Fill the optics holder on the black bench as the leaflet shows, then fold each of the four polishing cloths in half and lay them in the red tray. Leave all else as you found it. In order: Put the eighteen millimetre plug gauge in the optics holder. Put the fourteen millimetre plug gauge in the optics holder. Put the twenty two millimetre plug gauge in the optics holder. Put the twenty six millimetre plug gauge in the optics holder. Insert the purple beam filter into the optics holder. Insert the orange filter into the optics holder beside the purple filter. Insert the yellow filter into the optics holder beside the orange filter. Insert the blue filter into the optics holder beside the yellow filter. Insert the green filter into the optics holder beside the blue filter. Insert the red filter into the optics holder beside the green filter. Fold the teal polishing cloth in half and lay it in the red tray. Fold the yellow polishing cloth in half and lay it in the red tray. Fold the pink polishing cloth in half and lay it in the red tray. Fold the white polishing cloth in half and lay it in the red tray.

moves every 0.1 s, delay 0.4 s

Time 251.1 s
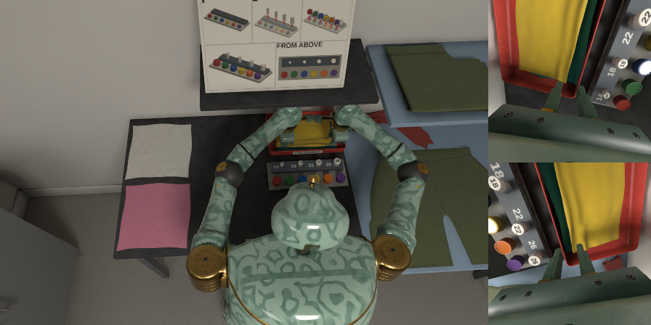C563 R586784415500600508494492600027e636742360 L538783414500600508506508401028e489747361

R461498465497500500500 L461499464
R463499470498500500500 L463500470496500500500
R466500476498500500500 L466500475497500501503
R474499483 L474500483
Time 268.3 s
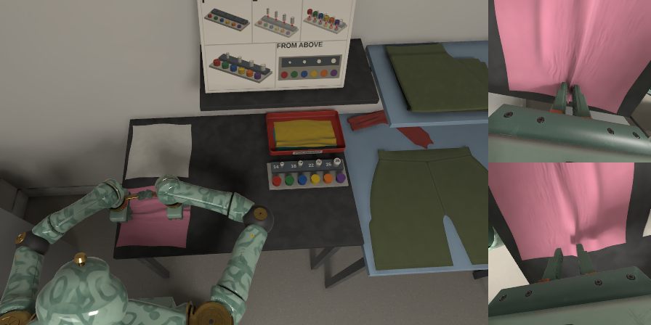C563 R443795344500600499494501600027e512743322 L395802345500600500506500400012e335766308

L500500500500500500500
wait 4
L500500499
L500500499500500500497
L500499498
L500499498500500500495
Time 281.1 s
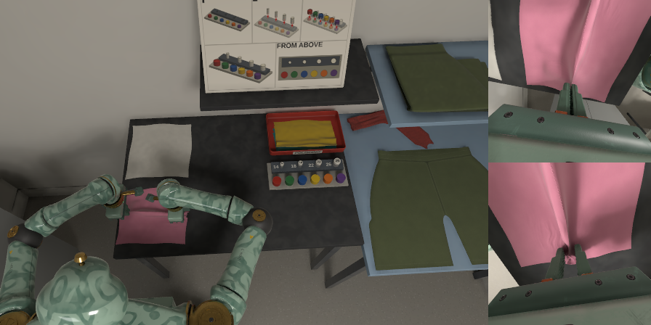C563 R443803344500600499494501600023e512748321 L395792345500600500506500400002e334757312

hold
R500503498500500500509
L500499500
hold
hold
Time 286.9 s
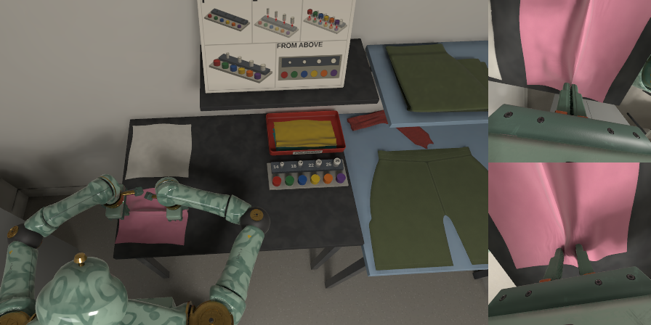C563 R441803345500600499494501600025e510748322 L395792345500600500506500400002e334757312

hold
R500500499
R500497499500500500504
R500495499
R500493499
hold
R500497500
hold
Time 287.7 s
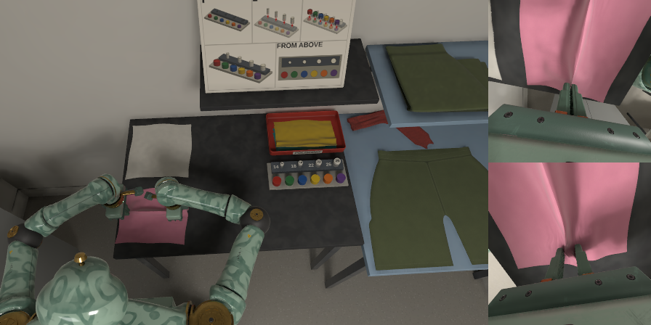C563 R441802345500600499494501600024e510747322 L395792345500600500506500400002e334757312

hold
R497500498
R493500498500500500496
R491500497
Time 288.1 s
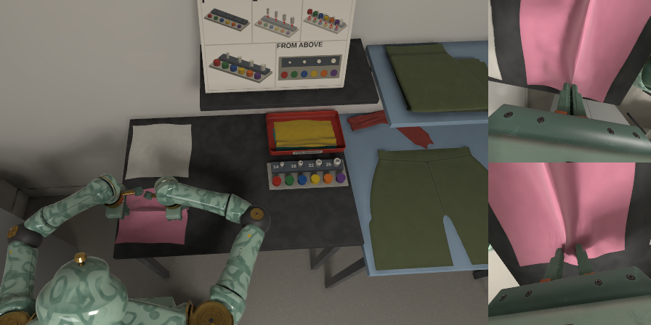C563 R441801345500600499494501600024e510746322 L395792345500600500506500400002e334757312

R492500497
R495501498
hold
hold
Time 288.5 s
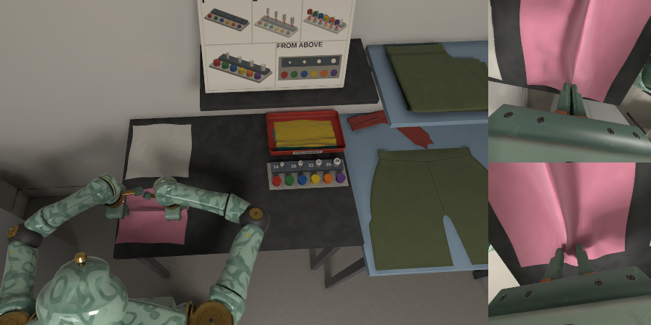C563 R440801345500600499494501600020e509746323 L395792345500600500506500400002e334757312

R500499499500500501491
hold
hold
hold
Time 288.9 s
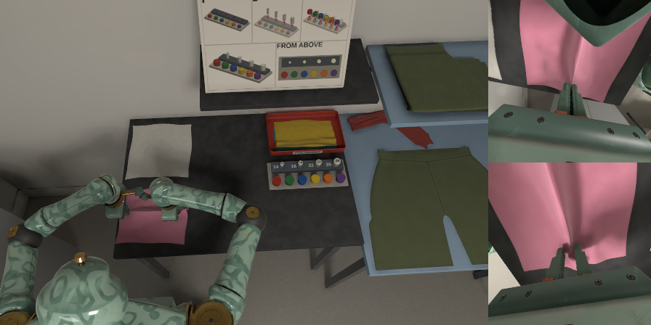C563 R438801344500600499494501600020e507746323 L395792345500600500506500400002e334757312

R500500500500500500495
R500499500500500500495
hold
hold
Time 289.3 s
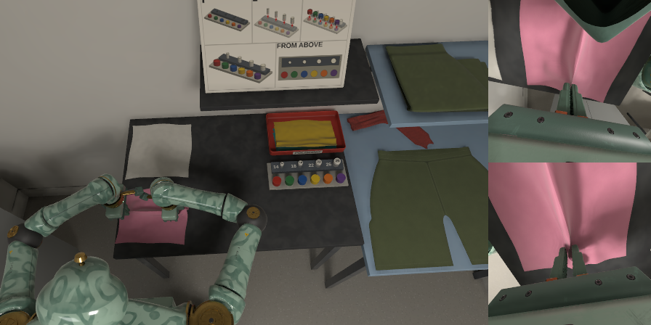C563 R438801344499600499494501600011e508746323 L395792345500600500506500400002e334757312

R500500499
hold
hold
hold
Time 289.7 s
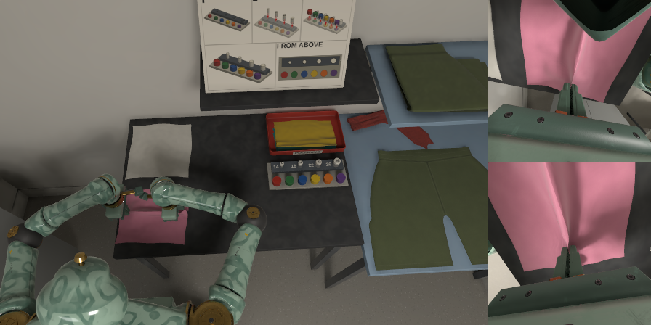C563 R438801344499600499494501600003e508746323 L395792345500600500506500400002e334757312

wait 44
R500495500 L500496499
R500489500501500499500 L499491498
R501481500 L499485498
R501476500 L499481499501501501500e500486504
R500472501 L500478501e501484505
R500471502501500500500 L500476502501500500500e500482505
R500470502502500500500 L500476502501500500500e499481504
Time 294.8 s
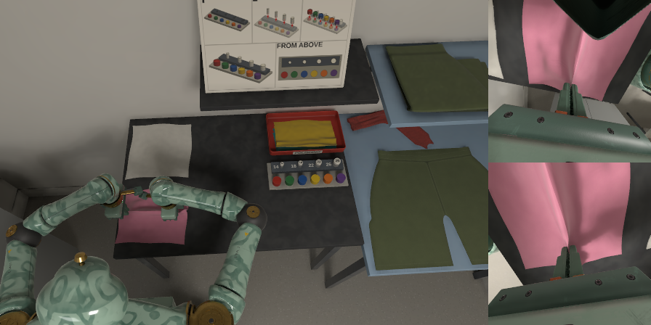C563 R438798345500600500494500600003e507745323 L394790345500600500506500400002e333756312

R500470502 L500476503502500500500
R500469503502500500500 L500476503502500500500
R500471504502500500500e498483500 L499477504503500500500e497475503
R499471505504500500500e499485500 L499477505505500501500
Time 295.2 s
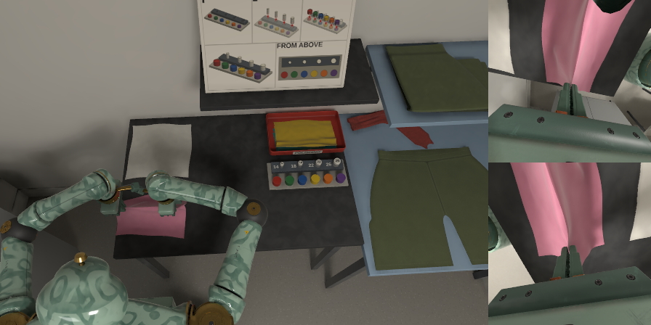C563 R438787345500600501494499600003e507737324 L394781345500600501506501400002e333749314

R499471506507500500500 L500476506507500501500
R500472507508500500500 L500477506508500500500
R500476507508500501500 L500481506507500500500
R499482506506500501500 L499486505505500500500
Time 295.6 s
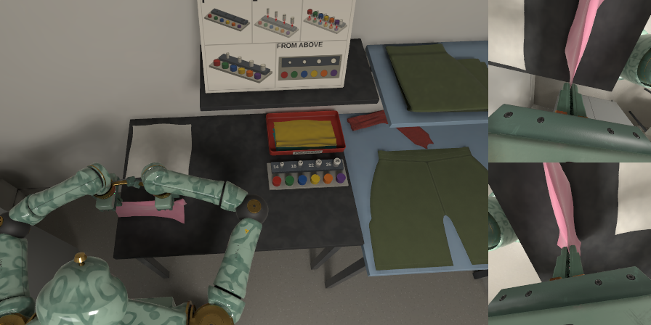C563 R438775347500600504494496600003e507729324 L394771347500600505506505400002e332740315

R500489504504500500500 L500490504503500500500
R500494502502500500500
R500498500501500500500
hold
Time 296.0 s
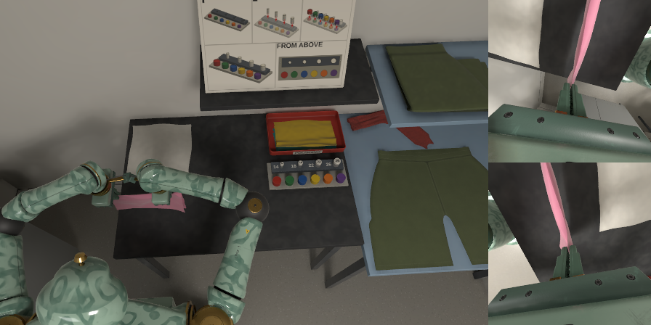C563 R438765350500599514494486599003e507722324 L394763349499599514505514401002e332733315

hold
hold
hold
hold
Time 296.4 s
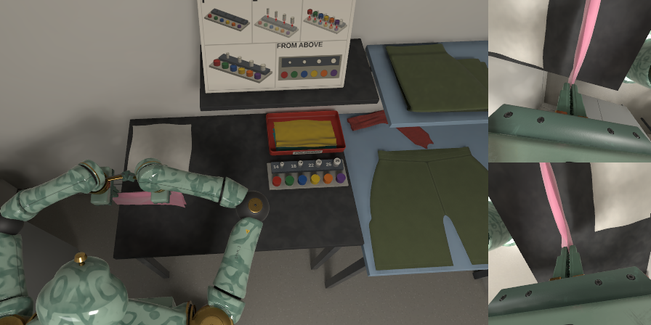C563 R438762351499598518494482598003e507721324 L394761351499599517506517402002e332732316

R500500500 L500499499
hold
hold
hold
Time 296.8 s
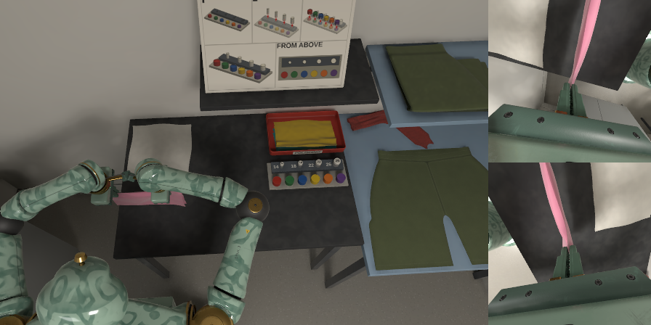C563 R438762351499598518494482598003e507721324 L394761351499599517505517402002e332732316

hold
hold
hold
hold
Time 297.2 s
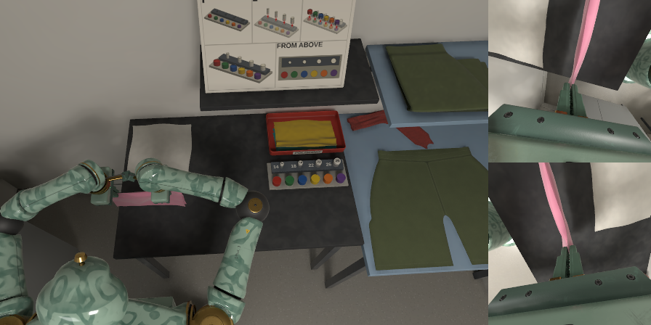C563 R438762351499598517494483598003e507721324 L394761350499599517505517402002e332732316

hold
hold
hold
R500498502503500500500 L500498502503500500500
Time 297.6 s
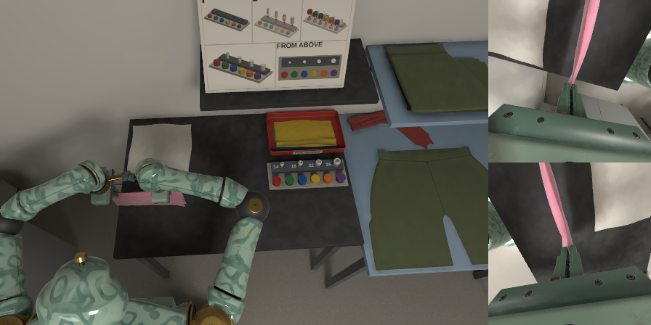C563 R438762351499598517494483598003e507721324 L394761350499599517505517402002e332732316

R500497505506500500500 L500497506506500500500
R500496510510500501500 L499496510510500501500
R499495514513500501500 L499496514513500501500
R499494517515500501500 L499495517516500501500
R499494519516500501500 L499494518517500501500e502517500
R499495519516500501495 L499495519517500501500
R499496519517500501500 L500496520517500500500
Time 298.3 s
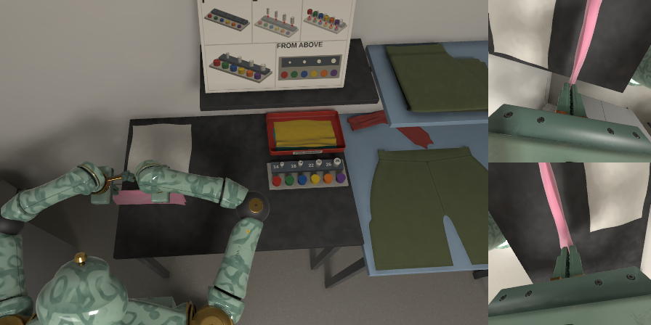C563 R438761354499597525494475597003e508721324 L394760353499597524505524403002e332733315

R499496520517500501500 L500497520517500500500
R499496520516500501500 L500497520516500501500
R499497521516500501500 L499497521516499501500
R499498521517500501500e501520500 L499498521517499500500
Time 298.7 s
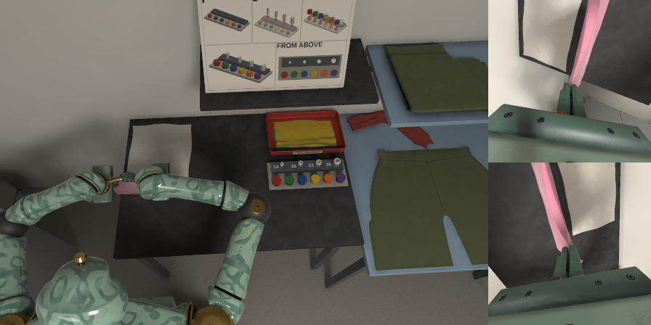C563 R437760361498590543495457590003e509724324 L393758359497590543505543410002e332739315

R499499521517500501500 L499499521517500500500
R499498521517500500500 L499499522517500501500
R499499521515500500500 L499498521516500501500
R499500519514500501500 L499499518514500501500
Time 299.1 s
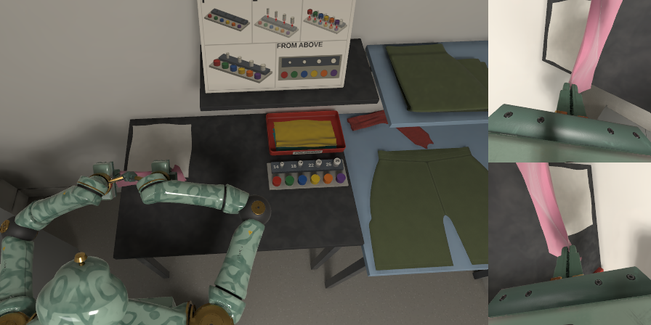C563 R437758370496576565496435576002e509729324 L393757370496576565504565424002e334749315

R499500514510499501500 L499500513511500501500
R500500508507499500500 L499500508507500500500
R500499503 L499499504
L499499501501500500500
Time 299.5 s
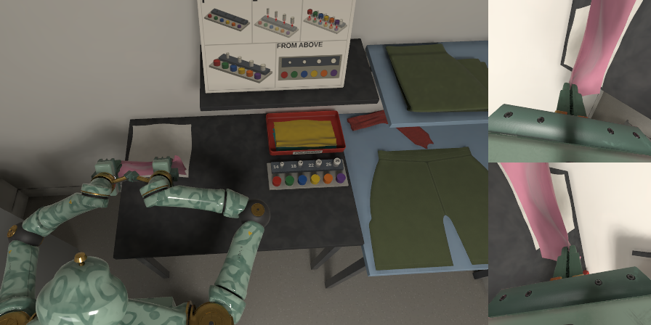C563 R436758380496559581497419559002e509737324 L393757379495559581504581441002e334756312

hold
hold
hold
hold
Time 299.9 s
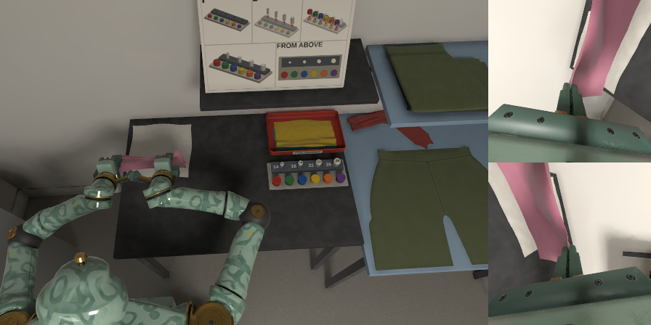C563 R436758384495550586497413550002e510740323 L392757383495550586503587450002e333758311

hold
hold
hold
hold
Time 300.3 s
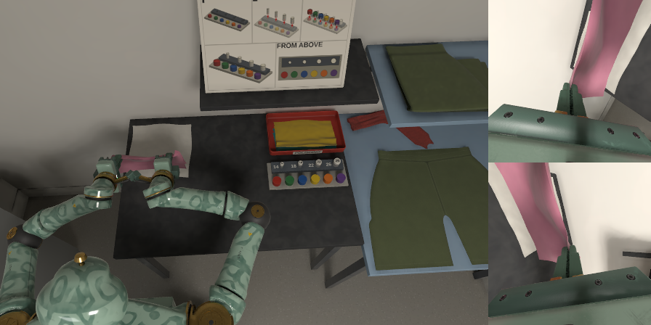C563 R436758384495550586497413550002e510740323 L392757383495550587503587450002e333758311

hold
hold
hold
hold
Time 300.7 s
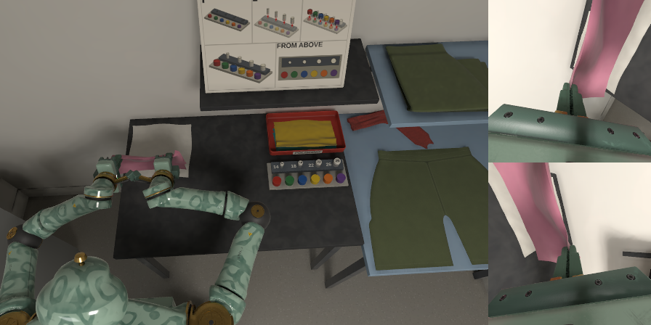C563 R436758384495550586497414550002e510740323 L392757383495550587503587450002e333758311

hold
hold
B501497500
B503490500
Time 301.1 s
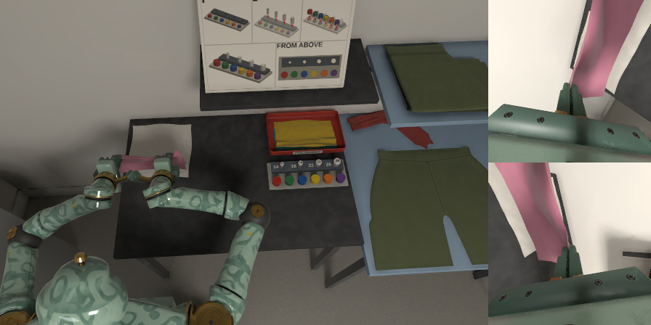C563 R436758384495550586497414550002e510740323 L392757383495550587503587450002e333758311

B506482500
B508474500
B510466500
B512459500
B514453500
